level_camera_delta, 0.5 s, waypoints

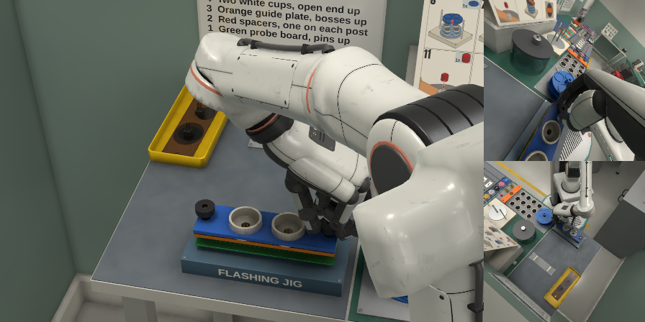R 102 796 832, 0 100 1, 99 0 -15, 19, tips 15 46 176, 34 84 178, 8 87 178, -14 61 79, -31 59 73. Base. Camera 892, -2 63 77, 100 3 0

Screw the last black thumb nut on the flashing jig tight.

R500500498499500501511t501493499i499508499m499507499r500499502l500499502 B500500500
